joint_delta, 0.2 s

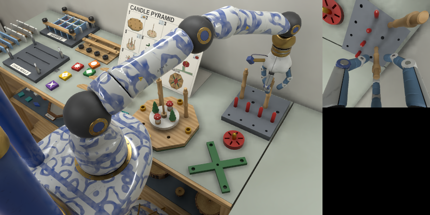R joints 15 72 -26 40 26 72 -32, 652 -254 138, 0 1 -100, 100 0 0, 40, tips 0 -27 147, 25 14 147, -25 14 147. Torso joints 583. Base. Camera -183 -447 879, 52 46 -72, 60 -80 -8

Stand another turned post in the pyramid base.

R499522505510501464498478t500512500i489494500m511494500 B500500500
